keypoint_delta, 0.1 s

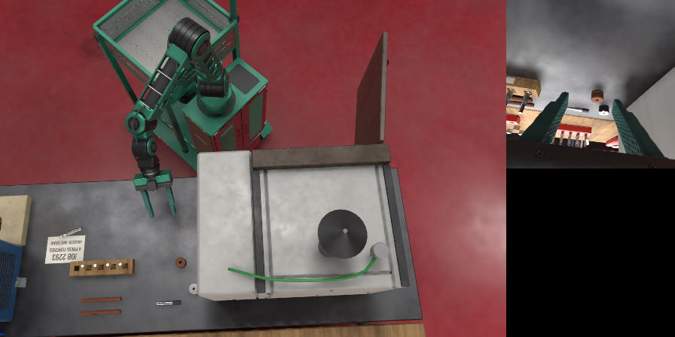R -354 1503 360, 12 73 -67, 99 -4 14, 72. Camera 1632, -1 94 33, 100 1 0

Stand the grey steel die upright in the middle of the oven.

R505513448525492485520492510
